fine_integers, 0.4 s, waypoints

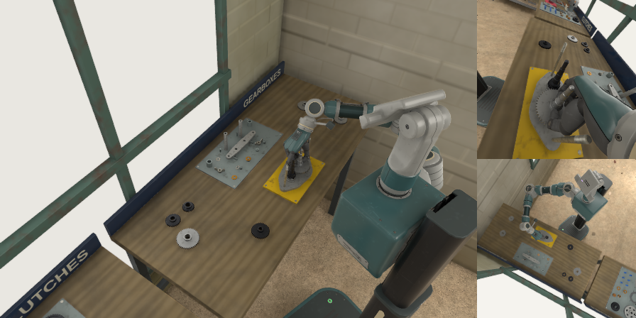R 452 -119 41, -28 1 -96, 4 100 0, 14, tips 17 26 107, 18 66 109, 7 45 63, -10 43 56, -22 41 51. Base. Camera -183 626 1091, 55 -40 -73, -59 -81 0
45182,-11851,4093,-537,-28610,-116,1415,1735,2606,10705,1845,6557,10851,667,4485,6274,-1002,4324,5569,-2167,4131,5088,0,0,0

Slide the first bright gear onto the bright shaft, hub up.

45166,-11846,4041,-537,-28602,-107,1756,1685,2312,10724,1831,6713,10843,669,4462,6322,-1014,4353,5540,-2127,4130,5094,6,7,1
